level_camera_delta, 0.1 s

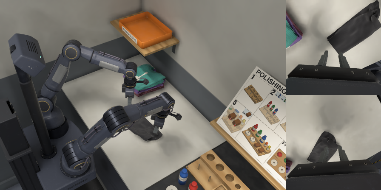R 108 1300 1024, -15 99 5, -19 2 -98, 32. L -38 1303 1217, -2 100 -8, -2 -8 -100, 35. Base. Camera 1404, 2 72 70, 100 -3 0

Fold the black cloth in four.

R492505497505512509497 L499507494501489500500 B500500500
